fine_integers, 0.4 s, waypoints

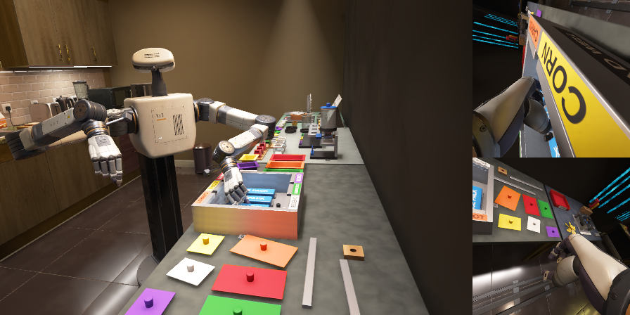R 521 -360 993, 0 0 -100, 100 0 0, 13, tips 15 27 124, 15 67 125, 6 44 74, -10 40 66, -21 39 59. L 622 31 817, 45 36 -82, -63 78 0, 37, tips 16 -11 125, 16 -81 126, 6 -44 65, -10 -41 57, -22 -41 52. Base. Camera 1424 -557 1282, -79 55 -27, 59 81 -6
52137,-35988,99321,22189,22182,35,1342,1500,2690,12413,1548,6678,12547,624,4385,7437,-961,4030,6583,-2101,3928,5921,62215,3092,81735,-8512,24047,2629,3700,1567,-1077,12456,1590,-8121,12574,623,-4432,6463,-1030,-4127,5726,-2195,-4096,5184,0,0,0

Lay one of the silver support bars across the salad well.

52182,-35894,99240,22224,22165,61,1258,1500,2700,12413,1492,6728,12536,583,4281,7370,-973,3954,6544,-2069,3907,5924,62107,3791,83735,-8390,24185,2547,3742,1483,-1065,12455,1567,-8362,12573,623,-4351,7399,-1032,-4035,6223,-2107,-3953,5785,6,-13,1
